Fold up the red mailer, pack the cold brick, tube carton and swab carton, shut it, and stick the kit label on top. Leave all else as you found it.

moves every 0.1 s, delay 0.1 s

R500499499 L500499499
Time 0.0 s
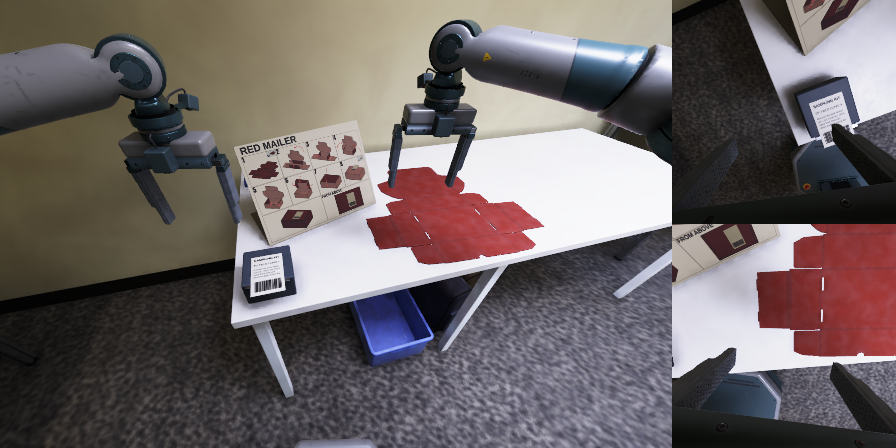C541 R548581375500600500600500502128e612526320 L430584345500600500600500503128e360530298 E499541

B500498500
B501492501
B502484503
B504476505
B505469506
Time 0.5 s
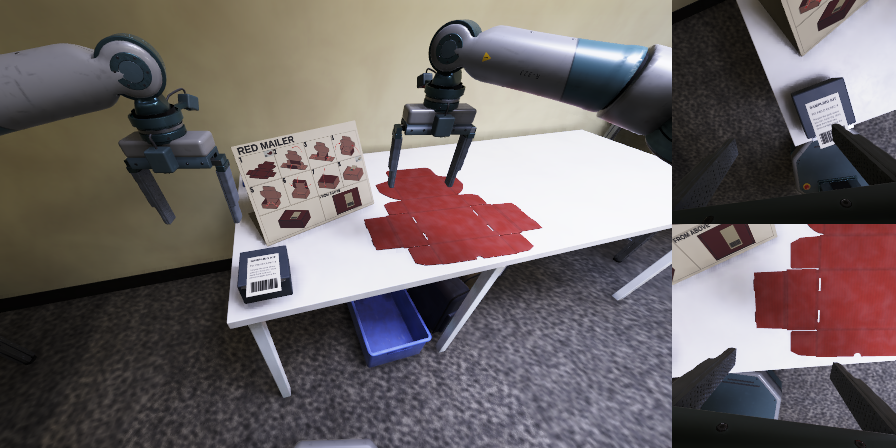C541 R548581375500600500600500502128e612526320 L430585345500600500600500503128e360530298 E499541

B505462507
B506455508
B507449510
B508444511
B509440511
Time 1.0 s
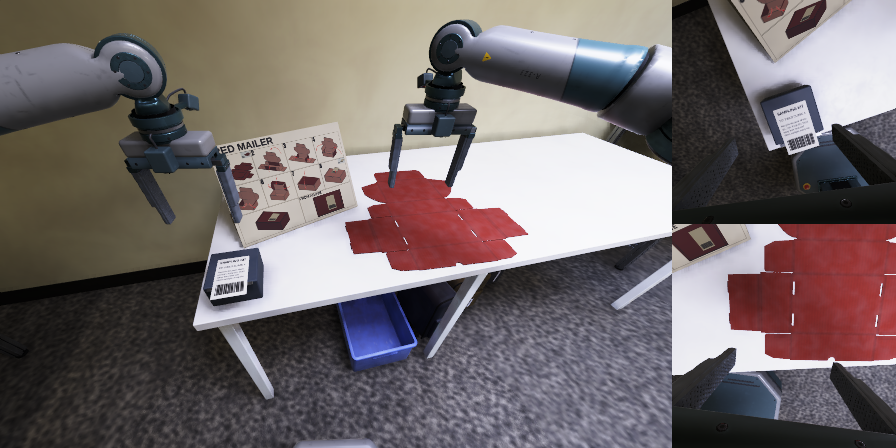C541 R548581375500600500600500502128e610526319 L430584345500600500600500502128e358530299 E499541

B510436511
B510433512
B510431513
B510430513
B510430513
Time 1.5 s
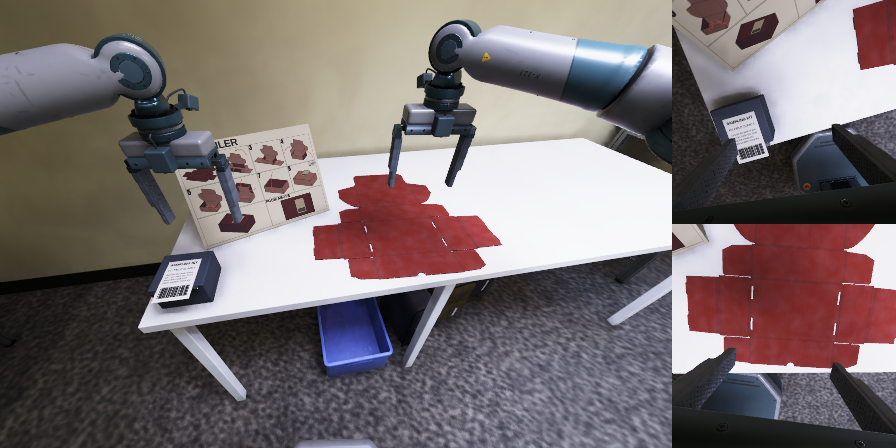C541 R548581375500600500600500502128e609526319 L430584345500600500600500503128e357530298 E499541

B510431513
B510433513
B510436512
B509439511
B508443511
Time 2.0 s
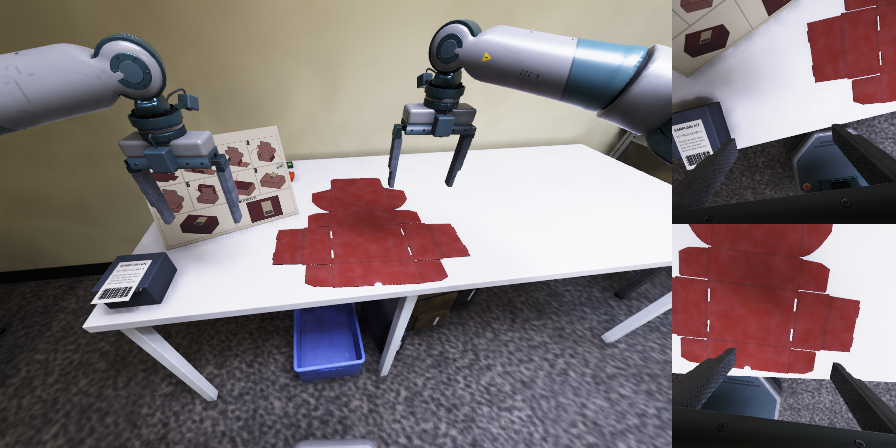C541 R548581375500600500600500502128e609526319 L429584345500600500600500503128e357530298 E499541

B508448510
B507453509
R499499499 B506460507
B505467506
B504474505
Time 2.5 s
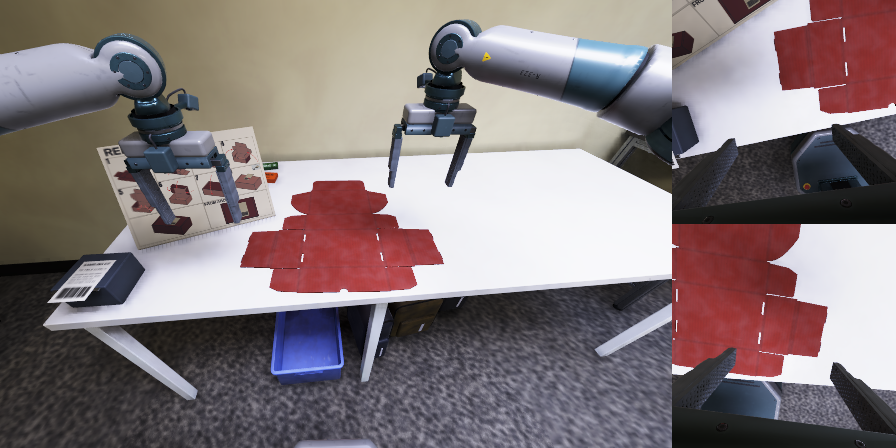C541 R548581375500600500600500502128e610526319 L429584345500600500600500503128e358530298 E499541

B502481504
B501490502
hold
hold
hold
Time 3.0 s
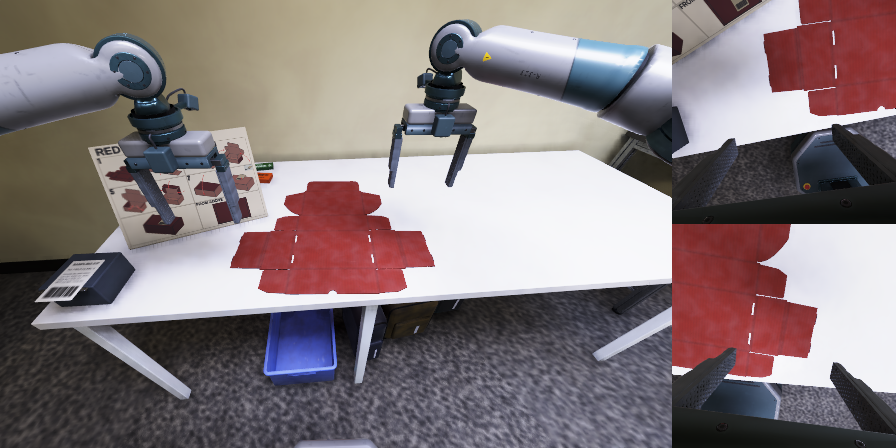C541 R548581375500600500600500502128e612526320 L429584345500600500600500502128e360530298 E499541

hold
hold
hold
hold
hold
R493498496499505507500 L507511517500500499488
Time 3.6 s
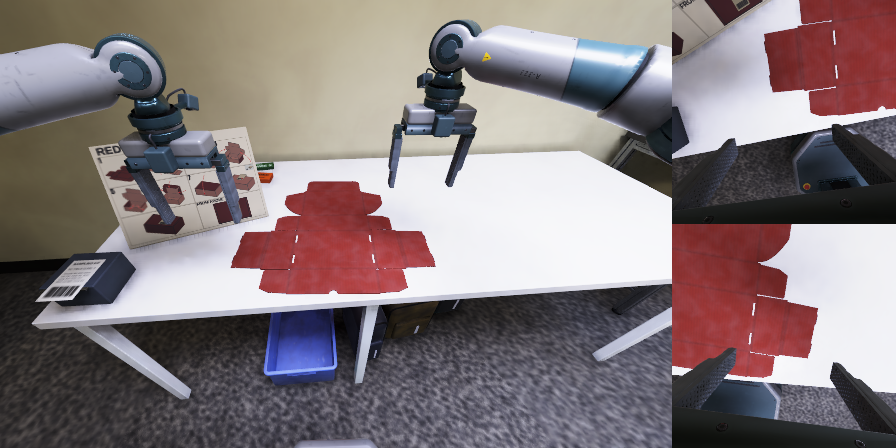C541 R548581375500600500600500502128e612526320 L430584345500600500600500503128e360530298 E499541

R486496493498510514495 L515523535500500499476
R477492490496517523500 L521533549500500498500
R470487489493522530496 L523536554500501498488
R464476488490527535500 L522536554501501498500e532518533
R462466489487530538496 L522536554502500498487
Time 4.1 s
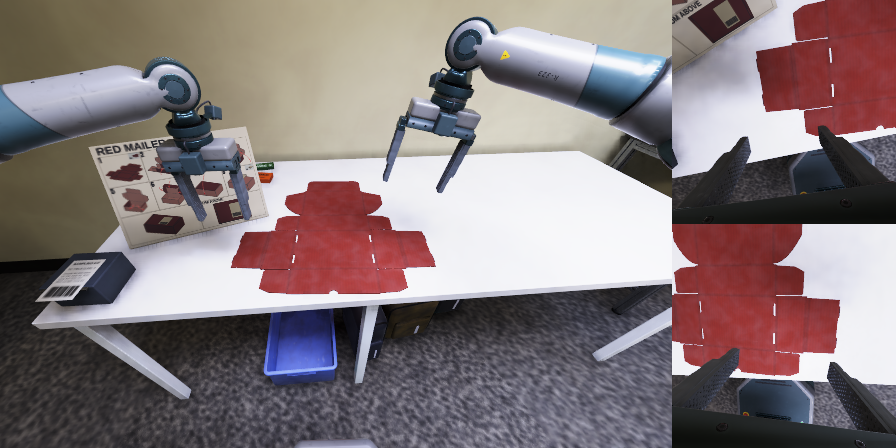C541 R541579372478598498597522485120e618530317 L435594359502600499600498502092e367535307 E499541

R463455493483531540500e527521484 L522536554502500498500
R466448498480532540496 L522536554502500498488
R471440505477532540500 L521536555501501498500
R477436510475531540497 L521536555502500498488
R484432516473530540500 L521536555502500498500
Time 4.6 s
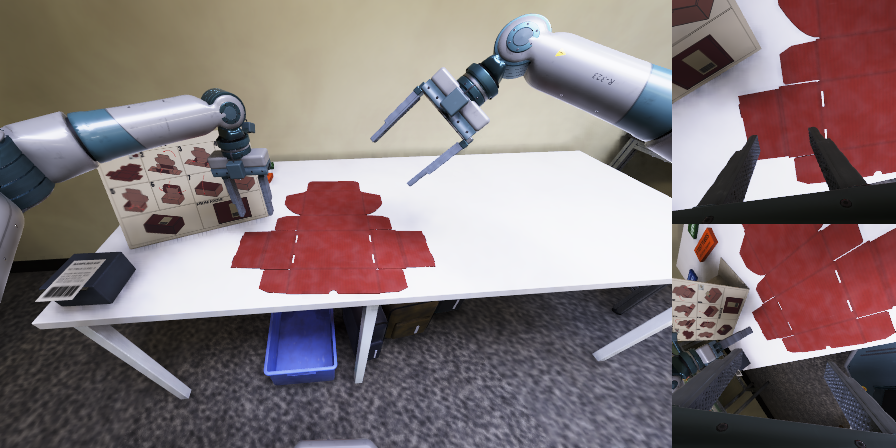C541 R526562371429570499556556439112e629538311 L444609382505600499600495501067e383543321 E499541

R492431522471530539496e516516488 L521534551502500498500e551523525
R500431528468529539500e514513488 L515524536e538514517
R507433533467527539497e511511490 L507512519502500499500e520508509
R514439536467525537500
R519445539468523535496
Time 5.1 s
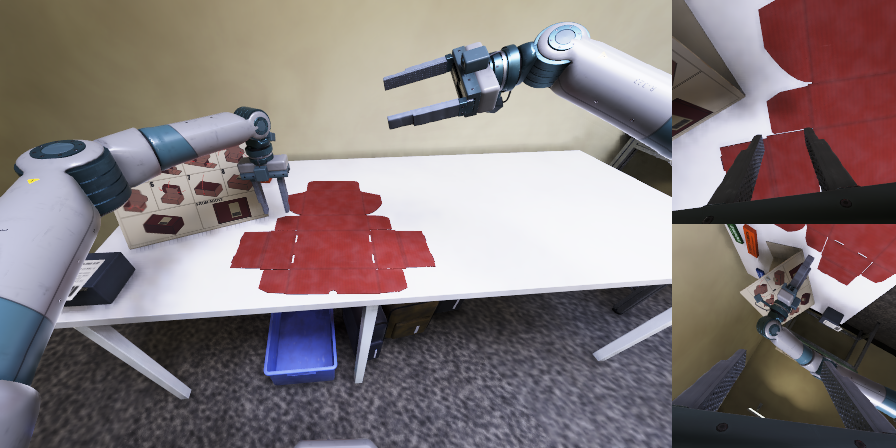C541 R523534380404525516493534406102e636544305 L451622401508600499600492501055e399551329 E499541

R526452544466522536500
R532458549464522538497
R538466554462521539500
R542474555461521539497 L500499499
R543485554463519537500
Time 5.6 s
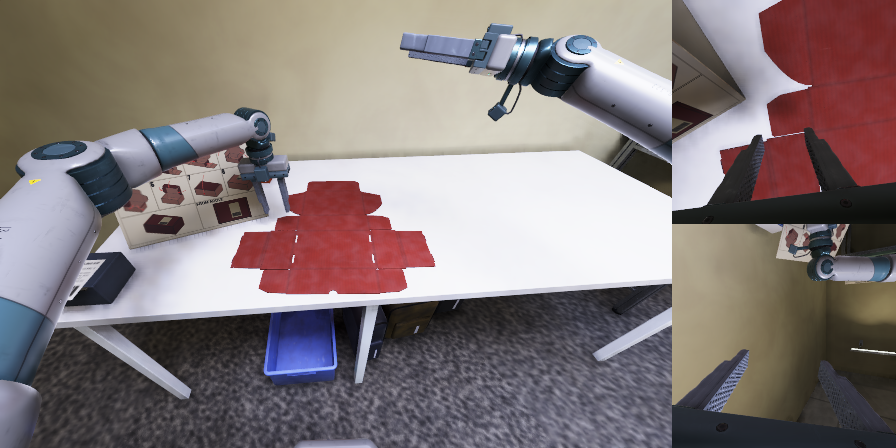C541 R534514400411490544460471413095e639546302 L451622401508600500600492501055e399551330 E499541

R542494552464518535496
R543506552463518536500
R543516553462518537497
R541527550462518536500
R538534545463518534496
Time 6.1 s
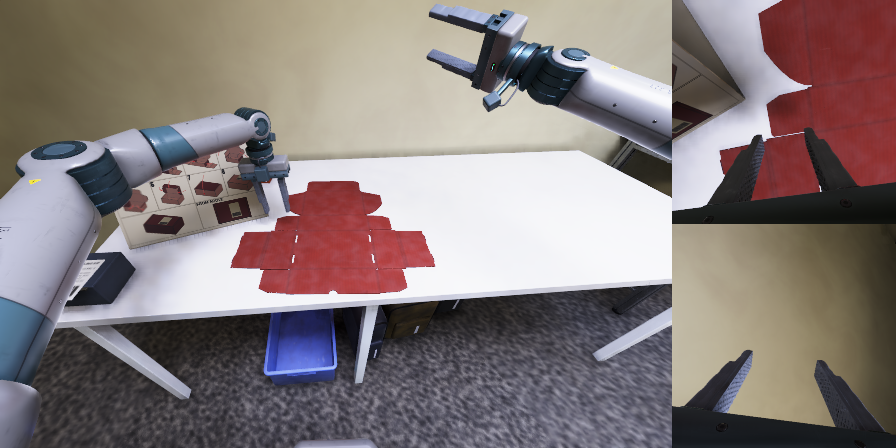C541 R552513423435481574475414456085e639543301 L451622401508600500600492501055e399551330 E499541

R535545541463518534500
R531555537461519534497
R526562532461519533500e481479514
R521565525463519531497e479479515
R514568517464519528500e477481516
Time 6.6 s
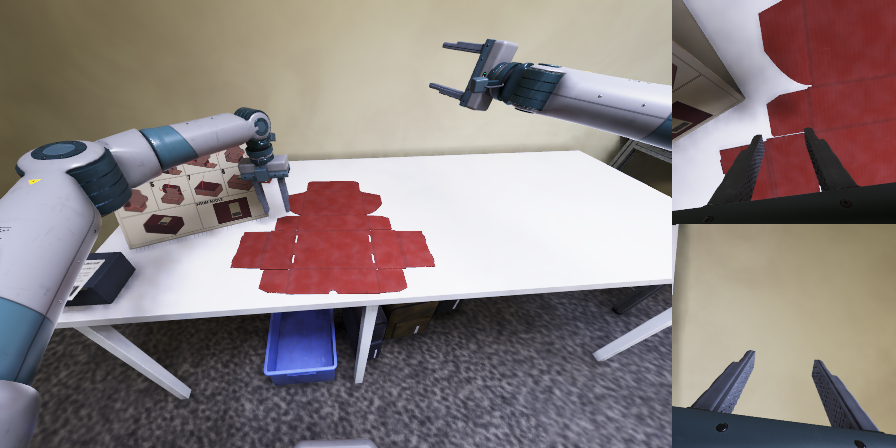C541 R567532441462502592520403511078e634534304 L451622401508600500600492501055e399551330 E499541

R509570510465519526497e474480518
R503572503465519525500e473484519
R498574496465519524497e472488521
R492574489465520522500
R488573483465520520500
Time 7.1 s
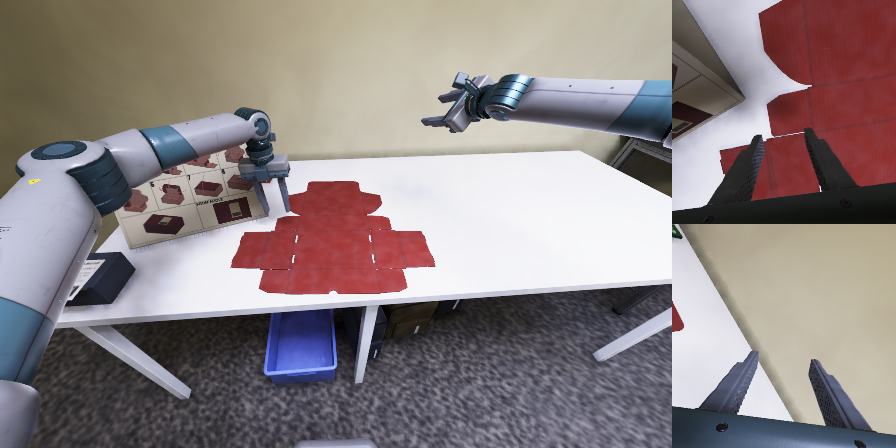C541 R571563446479539590563435543069e626527310 L451622401508600500600492501055e399551330 E499541

R484568478466519518500
R481563474468518515495e471506523
R476560468468519514500e469506523
R472559462467520512497
R470555458467519510500
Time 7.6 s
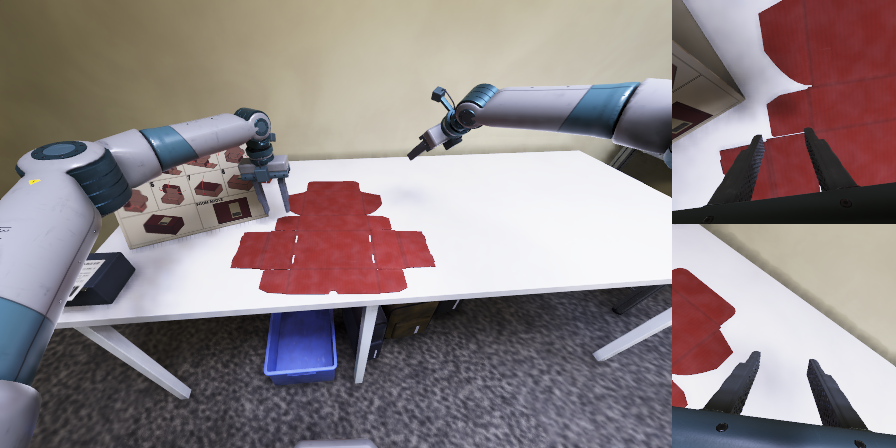C541 R565592437487573567587477543064e615528318 L451622401508600500600492501055e399551329 E499541

R469548456469518508497
R466544451468518506500
R464540446468519505500e462511522
R464533448470517503500
R469524454474514501497
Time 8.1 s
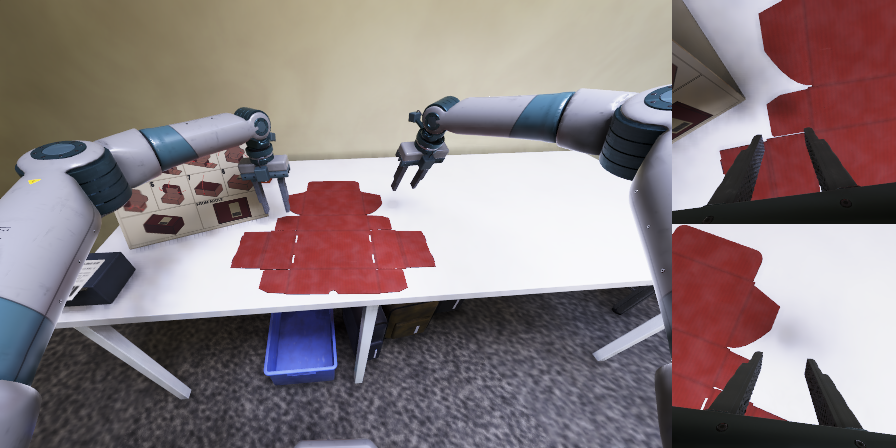C541 R553612421490594534597502523058e602532327 L451622401508600500600492501055e399551329 E499541

R475516462479511500500
R480511468484508499500
R487506479490505499500
hold
R498500496498501500500
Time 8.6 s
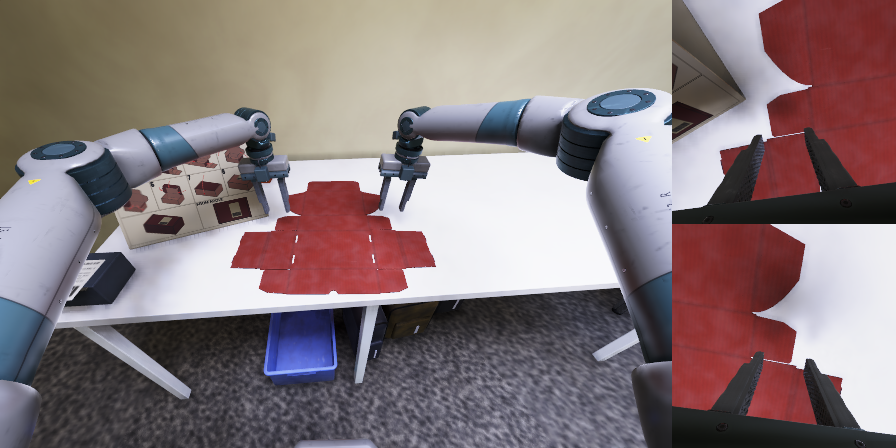C541 R541622403492600502600508502055e592535332 L451622401508600500600492501055e399551329 E499541

hold
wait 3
L500498498
R500498498
hold
hold
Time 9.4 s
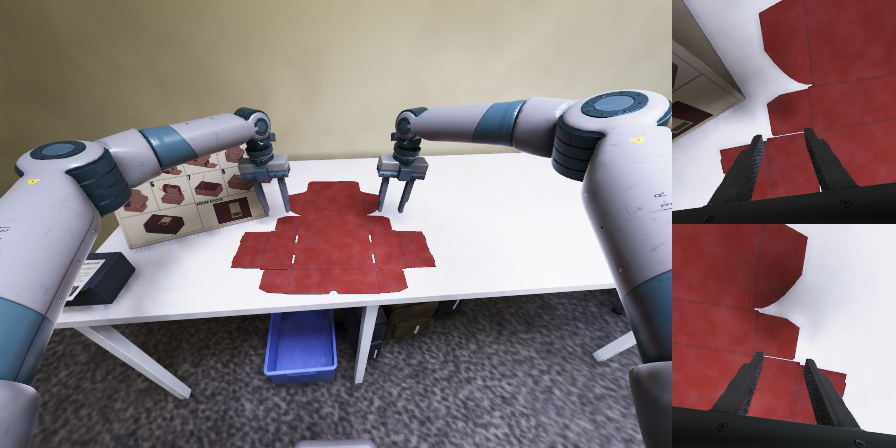C541 R540622402492600500600508501055e592536332 L452622401508600500600492501055e399551329 E499541

hold
R499512502 L501512503
R498525506 L501525506
R497536509e483527511 L502536509
R497537510e482526510 L502537509
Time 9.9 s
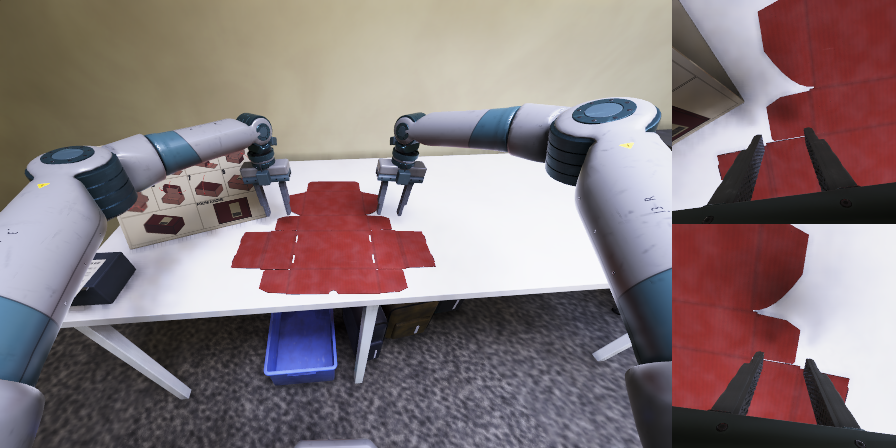C541 R540627403492600500600508501055e591538333 L452627403508600500600492501055e400553330 E499541

R498530506 L502530506
R498522502 L501521502
R498515499 L501514500
R499511499 L502510499
L502507499
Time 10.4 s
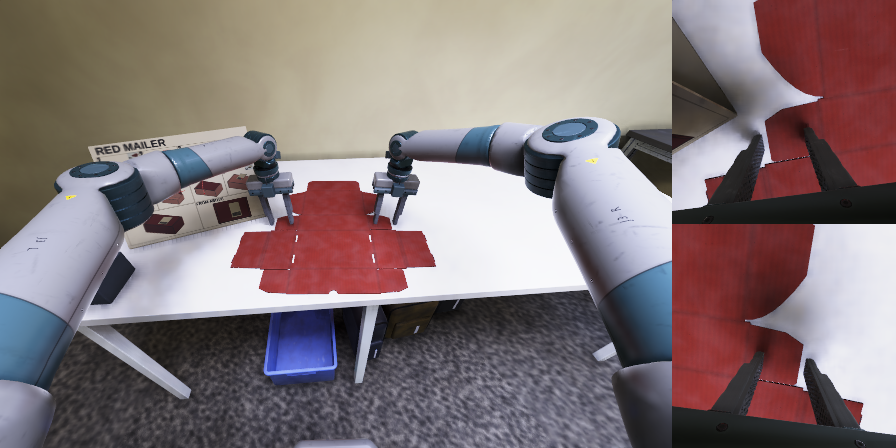C541 R539638405492600500600508501055e587545335 L452638405508600500600492501055e404560331 E499541

hold
hold
R496502499 L504502499
R492501499 L507501499
R490500499 L509500499
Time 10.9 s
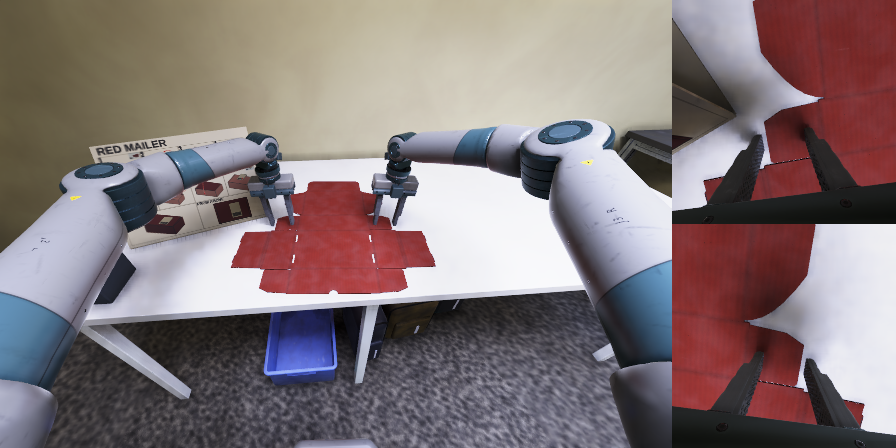C541 R539638406493600500600507501055e586546336 L452638405507600500600493501056e405561332 E499541

R489500499 L510499498
R492498499 L508498498
R493495499 L506495498
R493491498500499502500 L507491499
R492485498 L507485499
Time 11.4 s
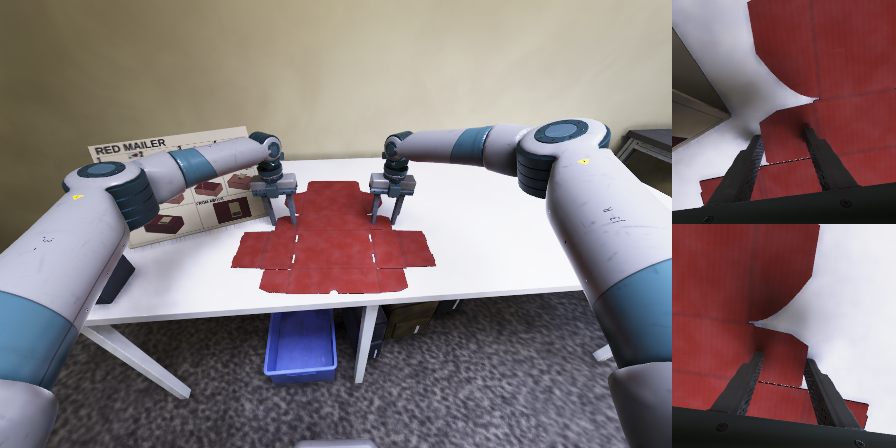C541 R537638406494600500600506501056e585546336 L454638405506600500600494502057e406561332 E499541

R490481497 L510481498500501498500e507490503
R488479498e492491501 L512478498
R484478498 L515477498
R483479498 L517479498
R489489498500500505500 L510490498500500495500
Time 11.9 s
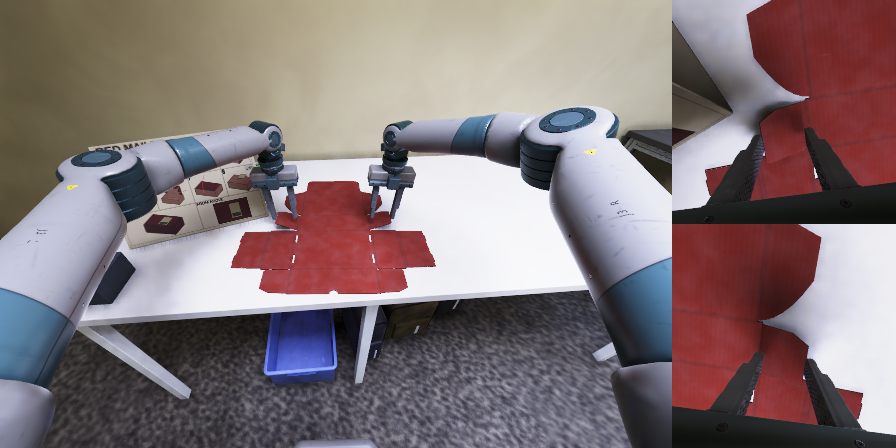C541 R535630406494600500600506501056e584542336 L456630405506600500600494501057e406556332 E499541

R498502498500500507500 L501502498500500493500
R506512498500500510500 L493512498500500490500
R510516498500500511500 L490515498500500489500
R509516498500500511500 L491515498500500489500
R509514498500500510500 L492515498500500490500
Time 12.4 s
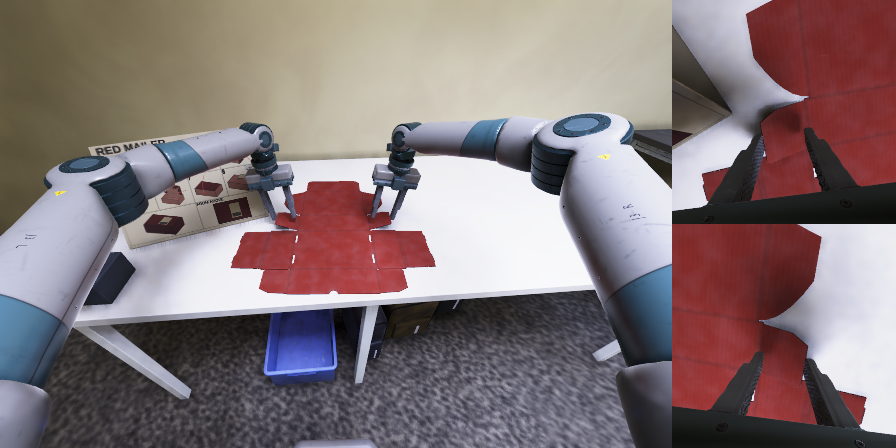C541 R536632406485599500599515501055e589543334 L455632405515599500599485501055e402558331 E499541

R506509499 L494509499
L496505499
hold
hold
hold
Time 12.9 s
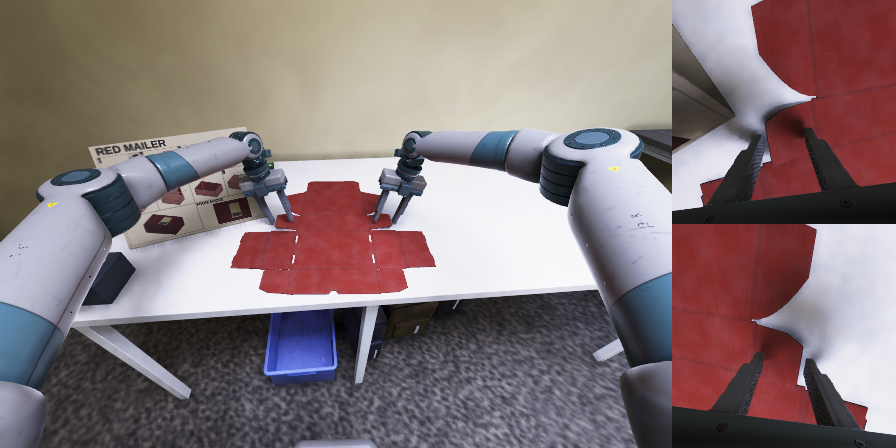C541 R538635406478598500598522501055e594548333 L453635405522597500597478501055e398562329 E499541

R496501498 L505501499
R491502498 L509501499
R487497498 L513497499
R486490499 L513490499
R483482499 L516482499
R479478499e485492504 L521478498500501499500
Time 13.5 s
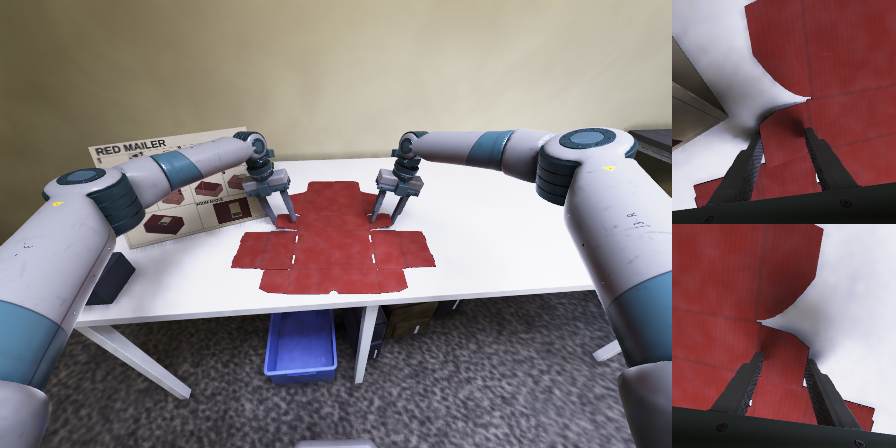C541 R536635405479598500598521501056e593548334 L455635405522598500598478502056e399562330 E499541

R473478498500499502500e482491505 L527478499
R472481499e480492505 L528482499
R468485499e476495506 L532485499
R464489498e472497507 L537489498
R462496498 L538496499
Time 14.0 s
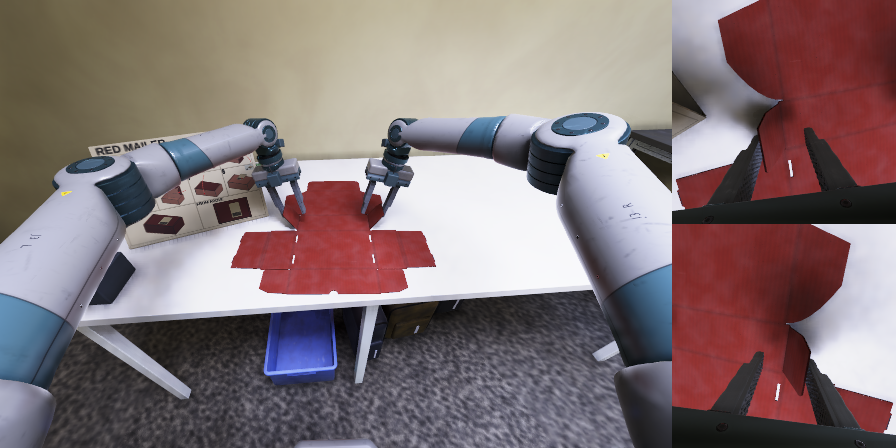C541 R526627405478598500598522501055e586543335 L465627405522598500598478501055e405558332 E499541

R464502499 L537502499
R470511499 L530511499
R477518499 L522518499
R488522499 L512522499e513512502
R496523498 L504523499
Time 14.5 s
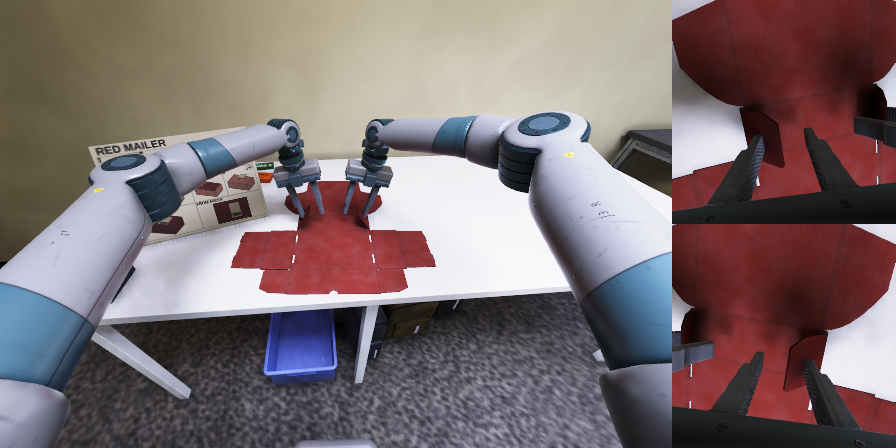C541 R512629405478598500597522501055e576544338 L479629405522598500597478501055e416559335 E499541

R500516499 L500517499
L500507499
R500495499 L500494499
R500484499e496492500 L500483499
R504476499 L496476499
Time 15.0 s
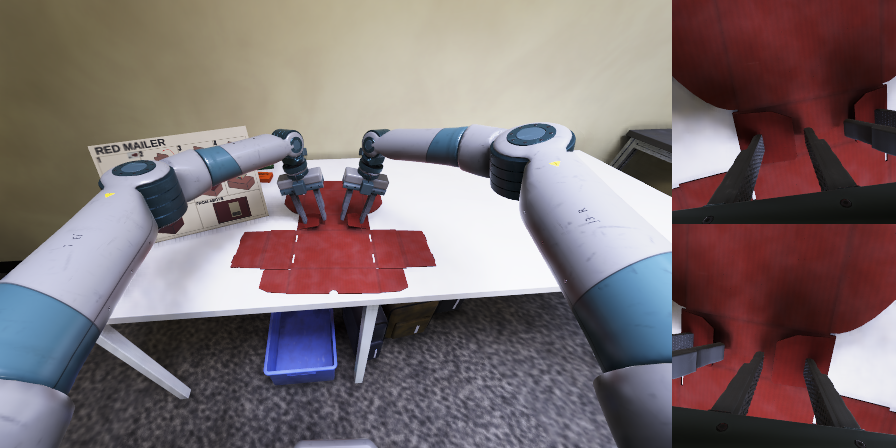C541 R511634405478597500597522501055e575548338 L480634405522597500597478501055e417561335 E499541

R510474498 L490475498
R519478498 L480479498
R527484499 L473484499
R532489499 L468489499
R532492499 L469493498
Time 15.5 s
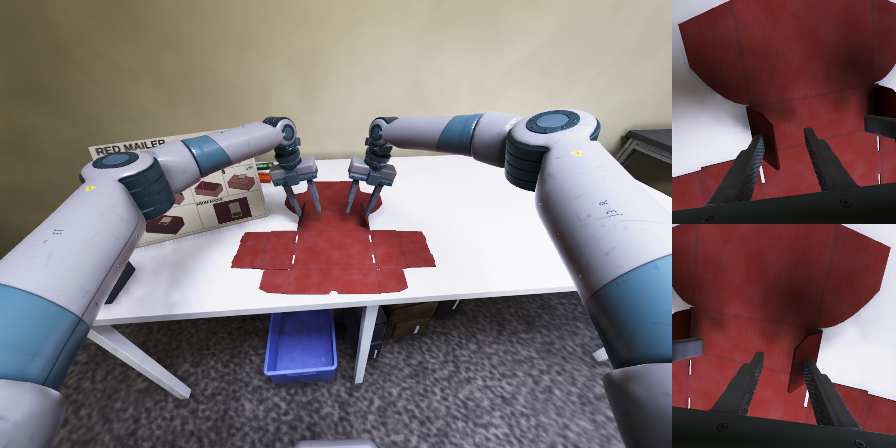C541 R516626405478597500597522501055e580543337 L475626405522597500597478501055e412557334 E499541

R522495499 L478495498
R512497499
L497498499
L499499499
hold
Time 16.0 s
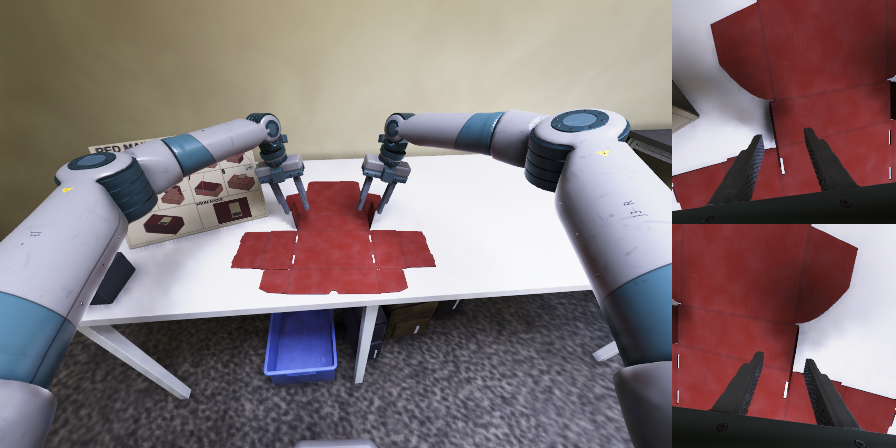C541 R525624405477597500597523501055e586542335 L467624405523597500597477501055e406557332 E499541

hold
R501499476500500498500e510489495 L499499476500500502500e482496495
R502500453500500497500e525480489 L498500453500500503500e467494487
R506502435500500495500e534475483 L494502435500500504500e453493483
R510504430500500495500e535479482 L490505429500500505500
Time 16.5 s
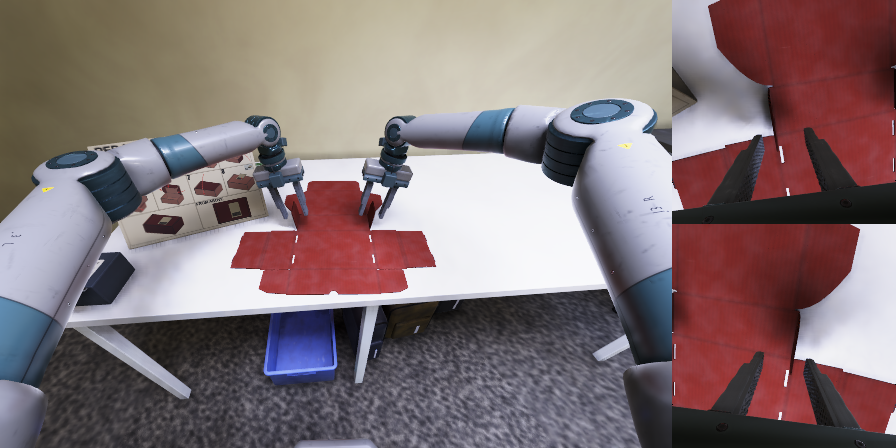C541 R525624396480598500598520501055e590538333 L466624396520598500598480501055e401555330 E499541

R516510431499500495500e533483482 L485510431500500505500
R520514433499500495500e531486482 L481515432499500505500
R523516434499500495500e529490483 L478516433499500505500
R524516434499500495500e527491483 L477517433499500505500
R524516434499500495500e529500484 L477516434499500505500
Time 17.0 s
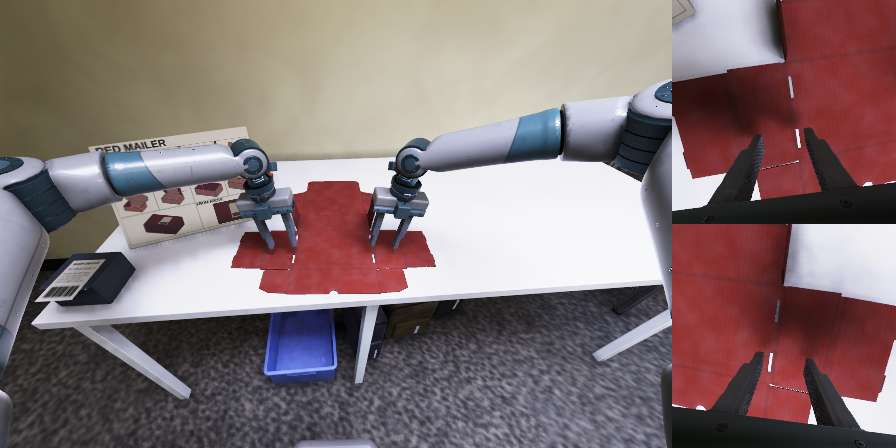C541 R532629368487599501599513501055e605529325 L459630367513599501599487501055e382554321 E499541

R522516437499500496500e527509486 L478516437499500504500
R515516456499500497500e519513492 L485516456499500503500
R507515476 L493516476
R501513492 L500513492
R498511498 L503510498
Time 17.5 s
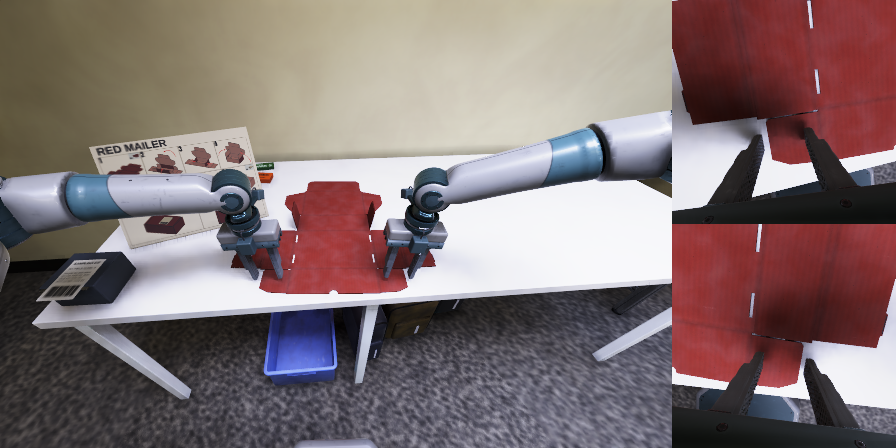C541 R539636350492600500600508501055e615531320 L453636349508600501600492501055e371555314 E499541

R495506499 L505506499499500500500
R493502499 L507502499
R492500499 L509501499
R492500499 L509500499
R494498500 L507499499
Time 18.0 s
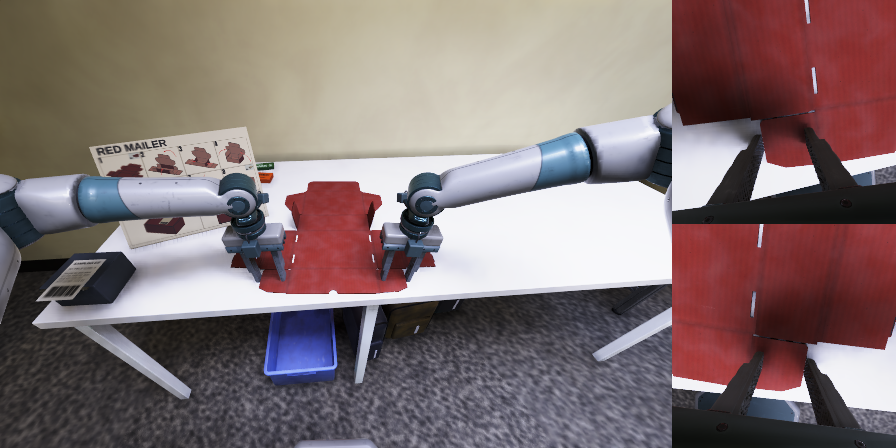C541 R538638349493600500600507501056e613532322 L454638349507600500600493501056e373557315 E499541

R494495499 L507496499
R494491499 L507491499
R492485499 L508486499
R490481499 L510481499
R488479499 L512479499
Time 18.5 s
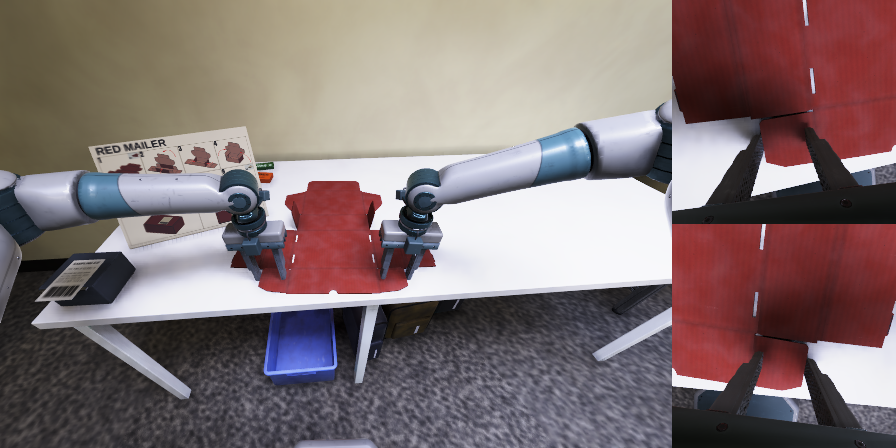C541 R537635349494600500600506501057e612531321 L455636348506600500600494501057e373556316 E499541

R485478499 L516478499
R483479499 L517480499
R490489499500500505500e503498498 L511490499500500495500
R499502499500500508500e515507493 L502502499500500492500
R507512500500500510500 L494512499500500489500
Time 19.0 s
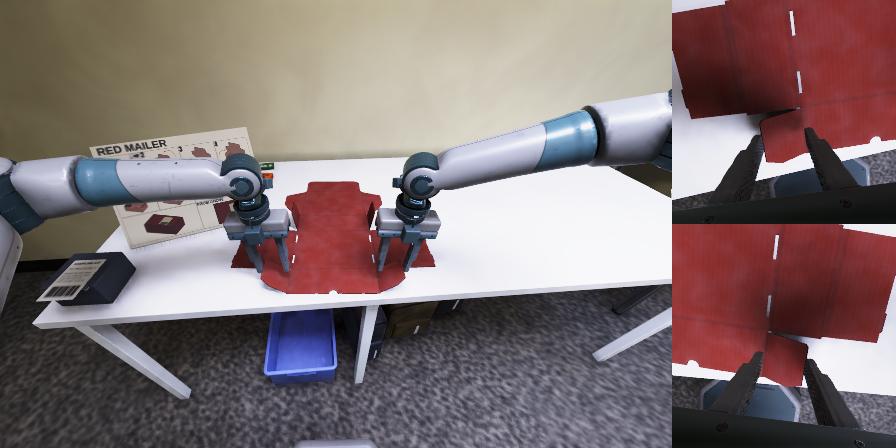C541 R534628350494600500600506500056e611527321 L458628349506600500600494501057e376552317 E499541

R510516500500500511500 L490516499500500488500
R510516500500500511500 L490517499500500489500
R508515499500500511500 L492515499501500490500
R506510499 L494510499501500493500
hold
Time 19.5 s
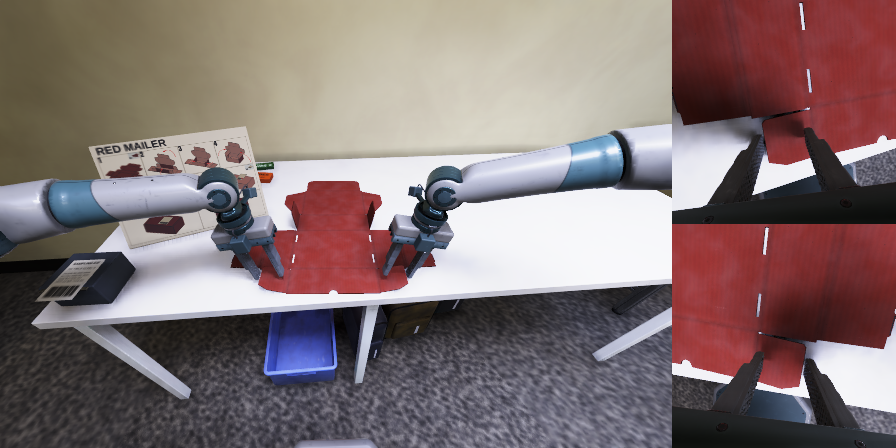C541 R538634349480598499598520500055e622534316 L454634348520598500598480501055e366558309 E499541

hold
hold
hold
R495501499 L505501499
R490502499 L510502499
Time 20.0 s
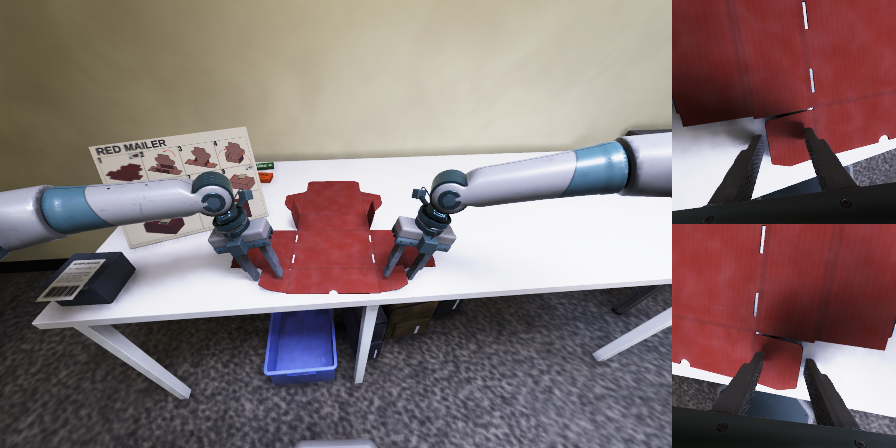C541 R539635349478597499597522500055e624536315 L453635348523597501597477501055e364560307 E499541

R487498499 L513497499
R487490499 L514490500
R483482499 L517482499
R479478499e492494505 L521478499e513488512
R473479499e484488508 L527479499e516488515
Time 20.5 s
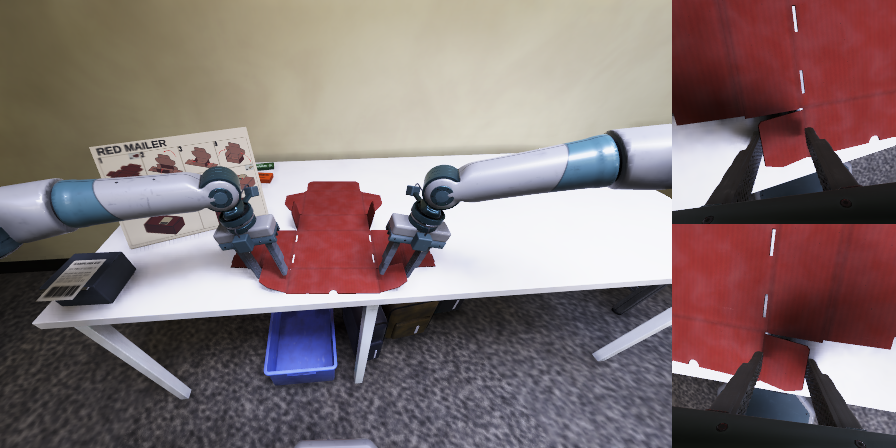C541 R535632350479598499598521500056e621534317 L457632349521598501598479501056e367559310 E499541

R473481499 L527482500
R468484499 L532485500
R464489499 L536490499
R462497499 L538496499
R463503499 L537502500
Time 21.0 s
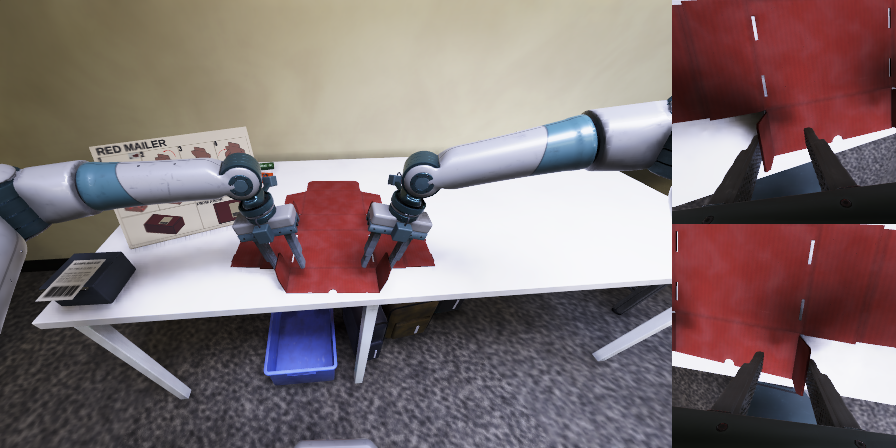C541 R522625349478598499598522500055e612529321 L471626349522598500598478501055e375554317 E499541

R469511498e473504516 L530511500
R477518499e477508514 L523518499
R488522499 L512522499
R496522499 L504523499
R500517499 L500517499
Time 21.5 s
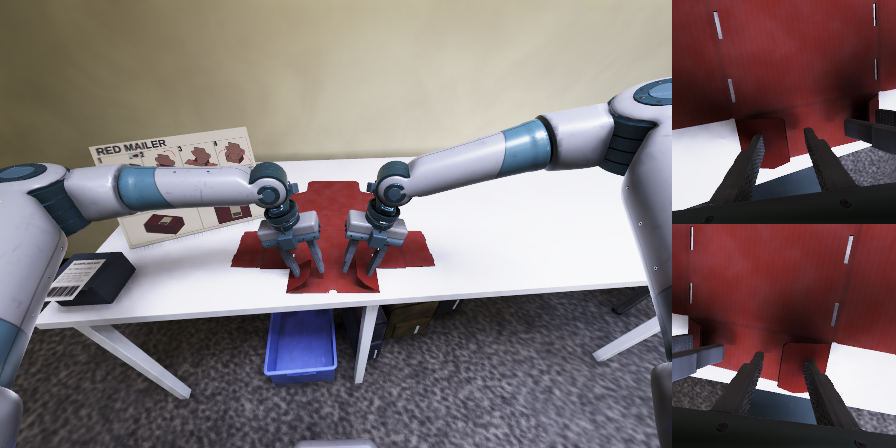C541 R511632349478598499598522500055e601531328 L481632349522598501598478501055e385557323 E499541

R501508499 L500508499
R500494499 L501494499e501494501
R500484499 L500484499
R503477499 L496476499
R510475499 L490475499
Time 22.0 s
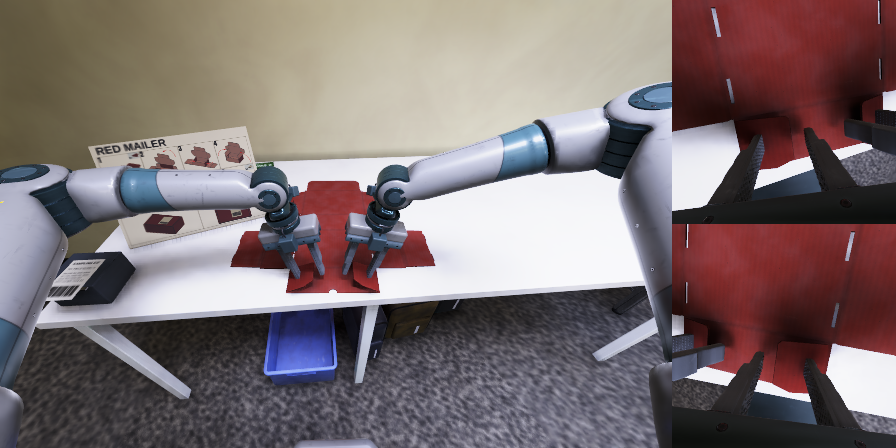C541 R511632349478598499598522500055e601532328 L481632348522597501597478501055e385558323 E499541

R519479499 L481479499
R527484499e526493485 L473484499
R532489499 L468489499
R532493499 L468492499
R522496499 L478496499
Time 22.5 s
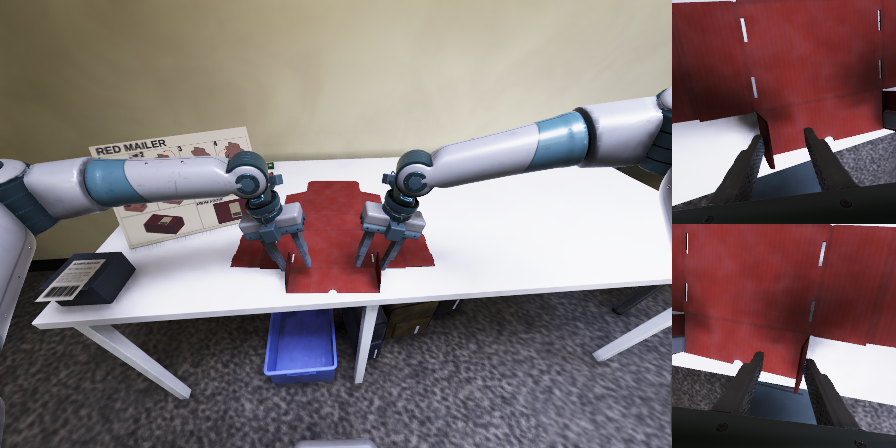C541 R521625349478597500597522500055e609528322 L471625349523597501597477501055e378554319 E499541

L489498499
hold
R501499500
hold
hold
R499501520501500497500 L499499491500500502500
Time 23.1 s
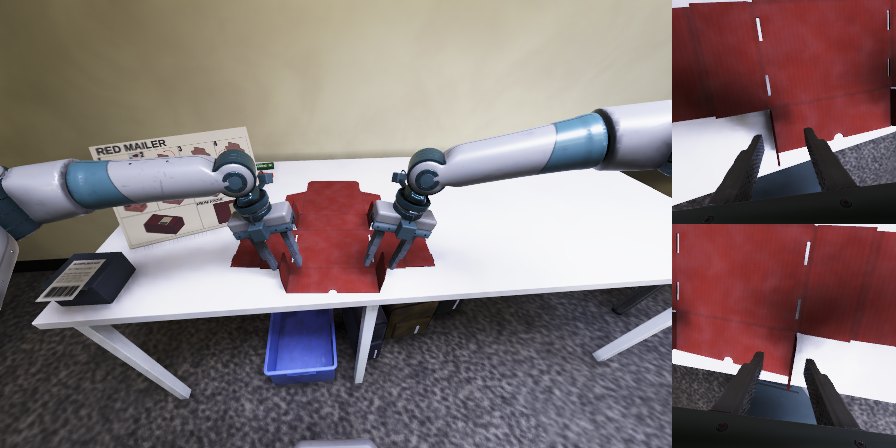C541 R525624349478597499597522500055e614529320 L467624348523597501597477501055e373553315 E499541

R497504541501500493513e469502519 L499500483500500504500
R490506555500500490500e452502527 L498501478500500506500
R480508555500500489520 L498502476499500506500
R468509547501500489500 L498502476499500506500
R457512537501500489512 L498502475500500507491
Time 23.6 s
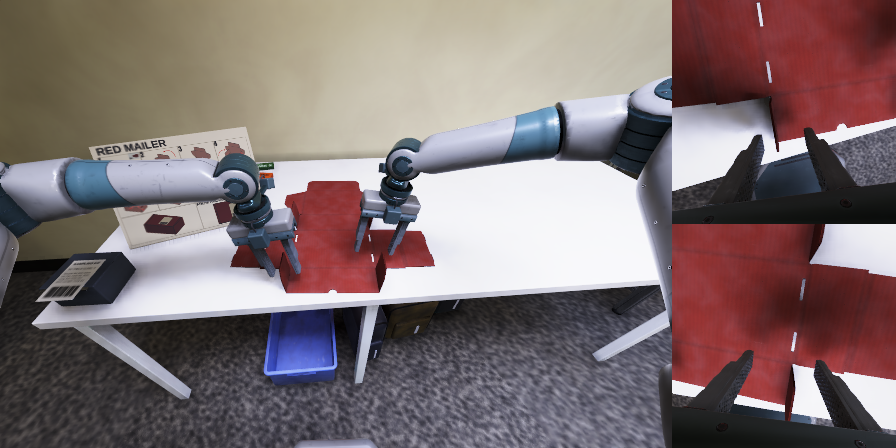C541 R522626365487599499599513501088e601529327 L467625342517599500599483501055e374552316 E499541

R452518528502499489500 L498502476500500507500
R453525520502499489500e422517521 L498504476500500507477
R466526512e443517514 L498508479499500506500
R482524506501500496500e467516508 L498512483499501506477
R495521501 L499516492500500507500
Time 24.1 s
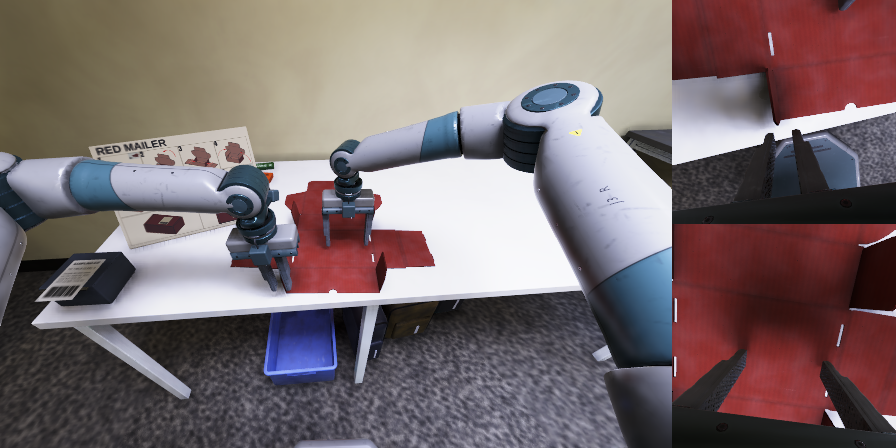C541 R505634377502600500600498502100e571535337 L466627333508600500600492501023e378550318 E499541

R500519499 L500517501500500507500
R501514499 L500513509
L499508515e506502504
R501513499 L499502514
L500496511
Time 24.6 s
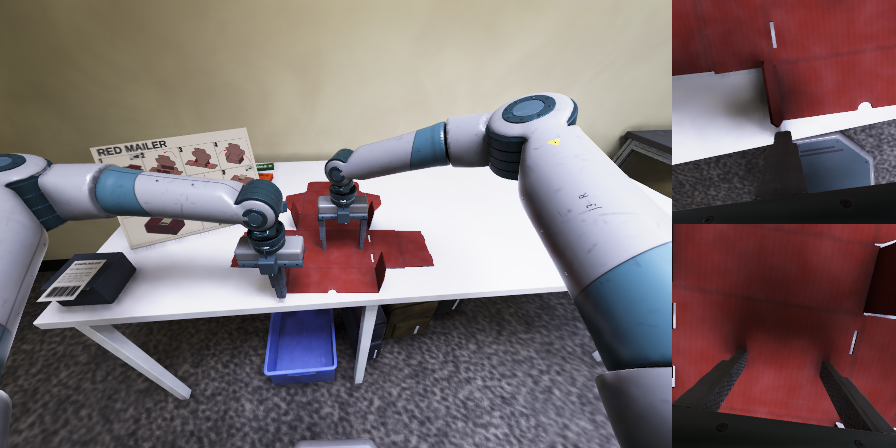C541 R503639379501600501600499501099e569538339 L465633334500600500600500501000e382553322 E499541

L500490509
L500484509
L500479514
L500476519
L500477525
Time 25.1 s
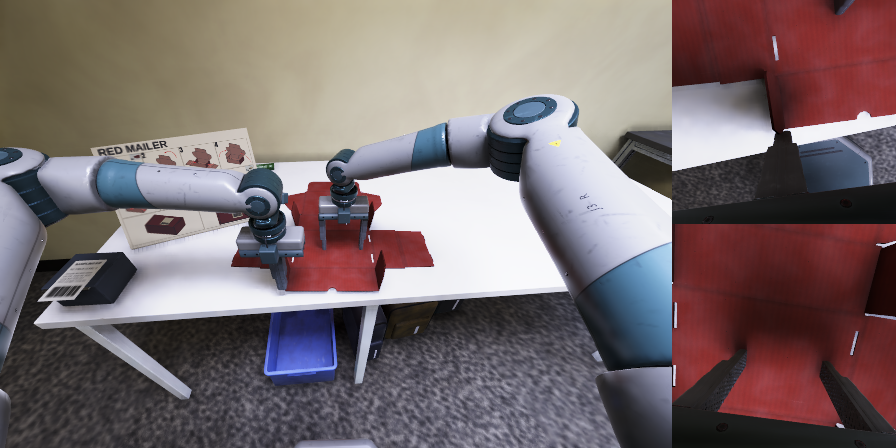C541 R503639379500600500600500501099e570539339 L465629338500600499600500501000e383550322 E499541

L500480529
L500484534
L500489537
L499496538
L499503538e509501505
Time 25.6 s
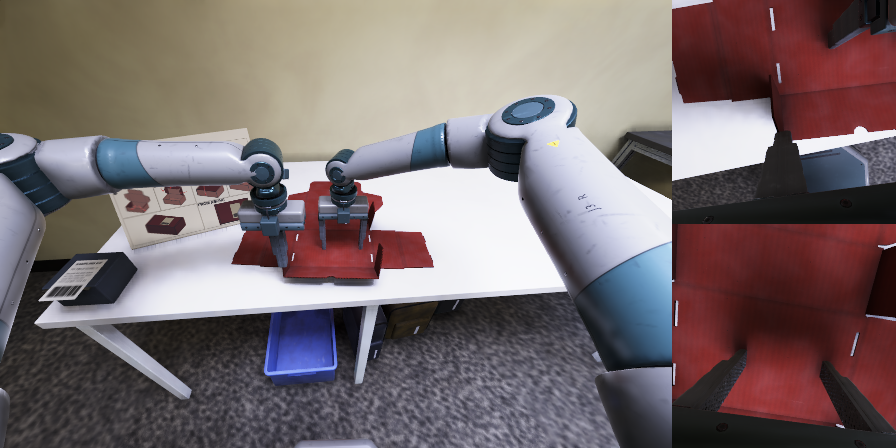C541 R502639380500600501600500501100e570539339 L465620349500600499600500501000e385546324 E499541

L499510536
L499514532
L499516522
hold
L498509493
